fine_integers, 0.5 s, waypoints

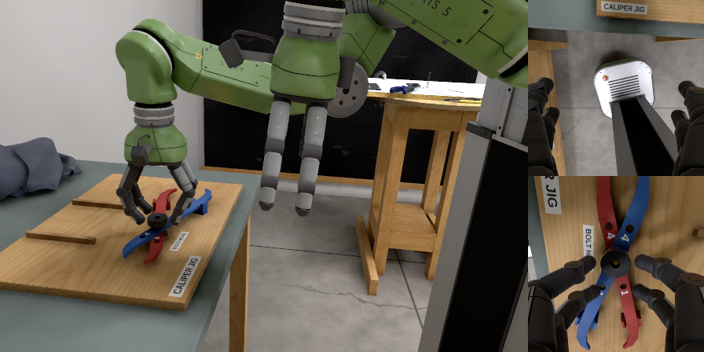R 476 -105 55, 0 0 -100, 99 -14 0, 40, tips 19 -28 147, 18 28 147, -18 26 146, -18 -27 146. L 303 80 195, 6 -10 -99, -23 -97 9, 126, tips 18 74 147, 18 -74 147, -18 -74 147, -18 74 147. Base. Camera 396 509 349, -14 -93 -35, -99 13 4
47609,-10516,5504,23734,20572,-65,3996,1877,-2816,14676,1842,2779,14674,-1842,2649,14633,-1842,-2653,14633,30289,8049,19461,30244,-3488,1151,12610,1843,7401,14657,1842,-7409,14653,-1842,-7409,14653,-1842,7409,14653,0,0,0

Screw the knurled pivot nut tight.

49332,-9743,5832,9306,29987,48,3910,1885,-2798,14685,1842,2789,14638,-1842,2812,14633,-1842,-2819,14633,30259,8014,19474,30240,-3485,1159,12610,1842,7401,14657,1842,-7410,14652,-1842,-7410,14652,-1842,7409,14653,39,7,0
